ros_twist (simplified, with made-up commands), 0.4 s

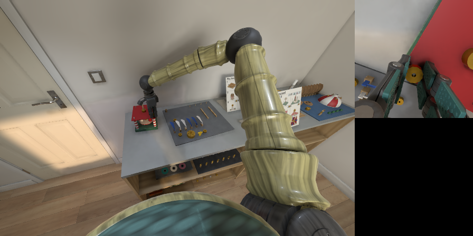R 782 -92 949, 0 -1 -100, 100 7 0, 24. Base. Head -21 42. Camera 128 -30 1488, 69 -26 -68, -35 -94 0

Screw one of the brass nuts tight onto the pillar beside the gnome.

twist: {linear: {x: 0.001, y: -0.001, z: 0.000}, angular: {x: -0.01, y: -0.01, z: -1.11}}
gripper: {position: 0.034}
cmd_vel: {linear: {x: 0.000, y: 0.000}, angular: {z: 0.000}}
head: {pan: 0.00, tilt: 0.00}
